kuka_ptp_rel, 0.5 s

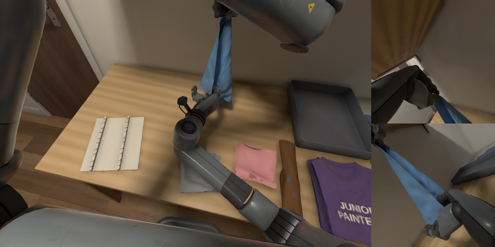R joints 16 7 -52 92 -63 -75 164, 586 15 147, 91 35 -21, 36 -93 2, 34, tips 17 23 124, 26 74 124, 6 72 125, -15 72 121. L joints 133 21 -111 90 80 -101 126, 611 -27 392, 39 38 -84, -60 -59 -55, 0, tips 17 -37 124, 24 -50 125, 6 -48 124, -13 -48 121. Torso joints 597. Base. Head 8 55. Camera 122 10 581, 57 8 -82, 14 -99 0

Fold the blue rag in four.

R: PTP_REL {A1 0.21, A2 1.27, A3 -0.20, A4 0.66, A5 0.84, A6 -0.15, A7 0.33}
R: GRIP(18.8)
R: SET_thumb({thumb_x 0.1, thumb_y 5.6, thumb_z 0.1})
R: SET_index({index_x -0.5, index_y -5.7, index_z 0.0})
R: SET_middle({middle_x 0.0, middle_y -7.4, middle_z 0.0})
R: SET_ring({ring_x 0.8, ring_y -9.1, ring_z 0.0})
